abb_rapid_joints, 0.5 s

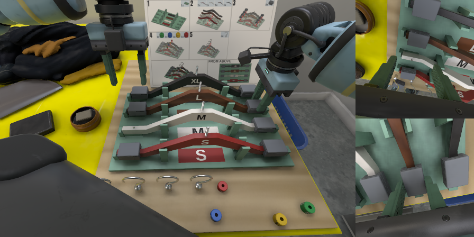R joints 128 9 -88 64 -89 93 -62, 618 -39 75, 0 0 -100, 89 46 0, 35. L joints 135 57 -83 106 114 -106 -99, 451 281 163, -23 -11 -97, 46 -89 -1, 62. Torso joints 268. Base. Head 26 52. Camera 220 33 412, 55 27 -79, 44 -90 0
T_ROB_R: MoveAbsJ [127.6,8.8,-88.4,63.8,-88.8,92.6,-62.2], vmax, fine, tool0;
T_ROB_R: g_MoveTo 34.9;
T_ROB_L: MoveAbsJ [135.1,57.2,-83.5,106.3,114.4,-105.6,-98.5], vmax, fine, tool0;
T_ROB_L: g_MoveTo 62.2;
Set_torso [268.5];
Set_base [0.0,0.0,0.0];
Set_head [26.1,52.1];

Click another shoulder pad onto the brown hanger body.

T_ROB_R: MoveAbsJ [127.3,8.9,-88.6,64.2,-88.8,92.5,-61.9], vmax, fine, tool0;
T_ROB_R: g_MoveTo 50.2;
T_ROB_L: MoveAbsJ [135.2,57.3,-83.4,106.4,114.4,-105.7,-98.5], vmax, fine, tool0;
Set_base [-0.1,0.0,0.0];
